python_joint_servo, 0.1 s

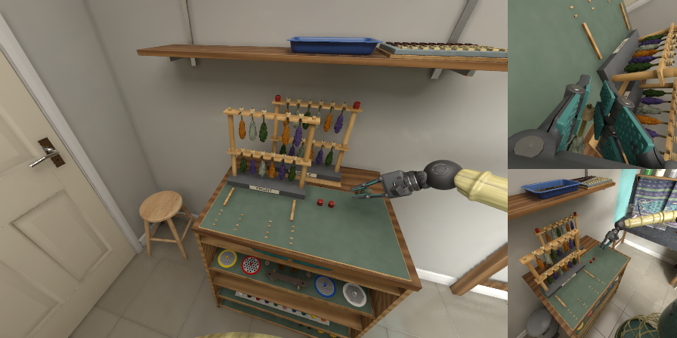R joints 108 67 63 109 -44 -42 69, 726 -242 150, 19 75 -63, 72 33 61, 16. Torso joints 644. Camera 135 18 647, 78 17 -60, 21 -98 0
arm.servo_j([1.888, 1.171, 1.108, 1.900, -0.762, -0.737, 1.200])
arm.gripper.move(0.016)
torso.move(0.644)

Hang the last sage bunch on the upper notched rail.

arm.servo_j([1.869, 1.186, 1.126, 1.960, -0.718, -0.579, 1.274])
arm.gripper.move(0.014)
